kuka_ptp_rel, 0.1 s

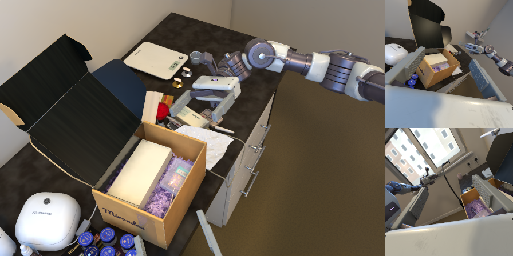R joints 52 45 -45 79 -45 57 -113, 567 -120 310, 2 99 13, 94 2 -33, 104. L joints -3 62 1 144 -22 -13 -95, 461 162 325, 72 -69 -7, -66 -72 21, 104. Torso joints 691. Camera 308 371 890, 31 -58 -75, -88 -48 0

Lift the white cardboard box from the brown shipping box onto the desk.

R: PTP_REL {A1 4.52, A2 -2.62, A3 -5.00, A4 -2.29, A5 -1.25, A6 -1.11, A7 -2.25}
